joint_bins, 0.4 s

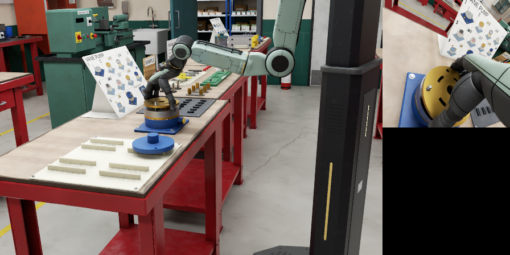R joints -27 1 104 -23 -75 37, 547 172 87, 0 -1 -100, 99 -17 1, 115, tips 19 -16 145, 27 135 142, 5 133 146, -16 130 144. Torso joints 813. Base. Camera -507 1352 490, 58 -76 -30, -80 -60 -2

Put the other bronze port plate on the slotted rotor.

127 128 126 126 130 132 255 128 128 128 128 128 128 128 128 128 128 128 128 128 128 128 128
